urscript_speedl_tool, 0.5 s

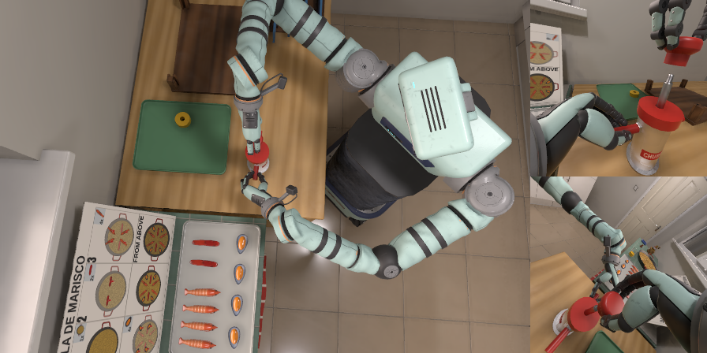R -28 835 277, 0 100 1, -3 1 -100, 37, tips 13 14 105, 20 64 105, 5 63 105. L -31 965 211, 3 61 79, 100 4 -7, 8, tips 13 -28 104, 17 -47 105, 3 -49 105. Base. Camera 1067, 0 98 21, 100 0 0

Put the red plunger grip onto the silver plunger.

speedl(in_tool([0.007, 0.005, 0.006, -0.01, -0.01, -0.03]), a=5) # right
rq_move(185) # right
set_thumb([0.000, 0.000, 0.000]) # right
set_index([0.000, 0.000, 0.000]) # right
set_middle([0.000, 0.000, 0.000]) # right
speedl(in_tool([0.000, 0.000, 0.000, 0.00, 0.00, 0.00]), a=5) # left
rq_move(255) # left
set_thumb([0.000, 0.000, 0.000]) # left
set_index([0.000, 0.000, 0.000]) # left
set_middle([0.000, 0.000, 0.000]) # left
set_base([0.000, 0.000, 0.000])
